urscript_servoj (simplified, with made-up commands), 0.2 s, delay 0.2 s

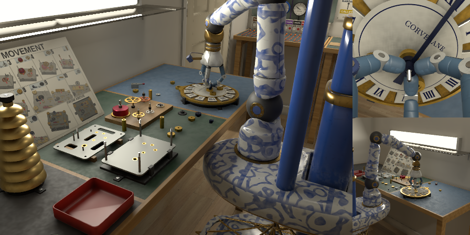R joints 12 0 -25 120 -1 58 48, 331 -206 836, 2 -2 -100, 9 -100 2, 12, tips 0 -16 133, 10 7 133, -11 6 133. Torso joints 320. Base. Camera -139 982 1269, 42 -81 -41, -88 -47 2
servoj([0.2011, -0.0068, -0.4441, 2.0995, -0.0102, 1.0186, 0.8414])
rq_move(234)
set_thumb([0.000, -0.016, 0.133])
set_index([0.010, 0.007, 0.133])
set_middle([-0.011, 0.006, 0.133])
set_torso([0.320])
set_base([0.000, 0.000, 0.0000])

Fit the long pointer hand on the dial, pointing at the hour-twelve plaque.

servoj([0.2016, -0.0056, -0.4446, 2.1016, -0.0091, 1.0159, 0.8397])
rq_move(228)
set_thumb([0.000, -0.019, 0.133])
set_index([0.011, 0.008, 0.133])
set_middle([-0.013, 0.007, 0.133])
